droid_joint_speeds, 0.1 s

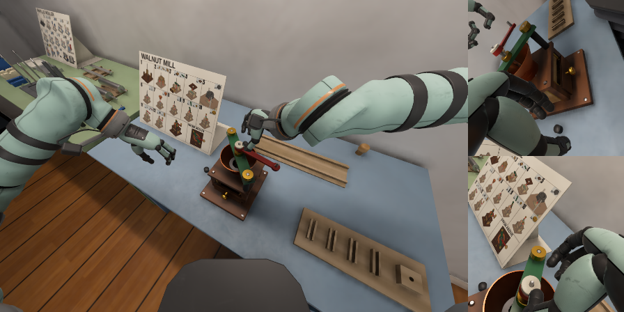R joints 103 64 -75 135 81 -75 133, 431 -21 233, -2 46 -89, 100 5 1, 19, tips 14 17 91, 14 61 91, 5 37 62. L joints 45 65 -16 119 136 -103 -3, 410 204 170, 0 0 -100, 0 100 0, 33, tips 13 -17 104, 18 -62 105, 4 -63 105. Torso joints 204. Base. Head 0 43. Camera 165 2 517, 60 0 -80, 0 -100 0

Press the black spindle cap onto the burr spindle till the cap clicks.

[0.09, 0.84, 0.27, 0.21, 0.96, 0.41, -1.80, 0.76, 0.000, 0.000, 0.000, 0.000, 0.000, 0.000, 0.000, 0.000, 0.000, -0.03, -0.55, -0.21, -0.06, -0.95, 0.17, 0.39, 0.61, 0.000, 0.059, 0.000, 0.000, -0.040, 0.000, -0.010, -0.011, 0.000, -0.013, 0.000, 0.000, 0.00, 0.00, 0.00]
